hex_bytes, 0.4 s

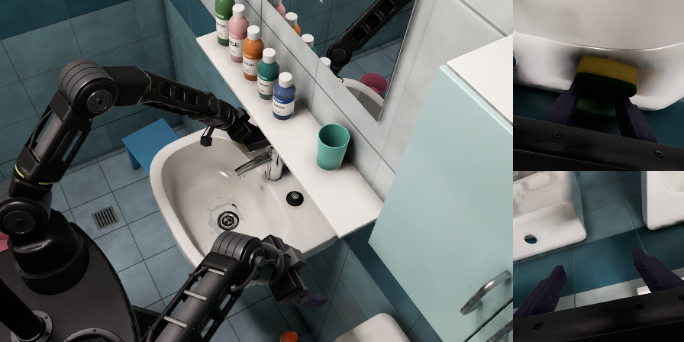R 110 938 410, 50 84 22, -41 0 91, 92. L 12 1164 957, 53 80 30, -49 0 87, 48. Camera 2028, 1 81 58, 100 -1 0

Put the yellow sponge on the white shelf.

8007FA8018008008002AE86178B7AC800800800951
